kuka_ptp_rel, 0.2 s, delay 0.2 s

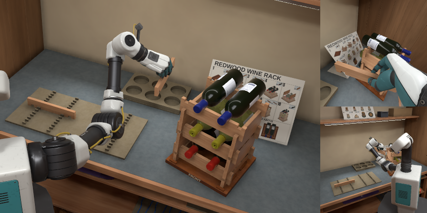R joints 60 39 68 -34 -109 87, 446 -670 344, 22 -42 -88, -61 -76 21, 2, tips 15 35 124, 16 60 125, 7 44 66, -10 40 59, -20 39 55. Torso joints 326. Base. Camera -849 -80 1262, 72 -33 -61, -34 -93 10

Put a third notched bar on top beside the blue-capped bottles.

PTP_REL {A1 2.75, A2 3.41, A3 -5.05, A4 -0.42, A5 1.26, A6 0.88}
GRIP(0.0)
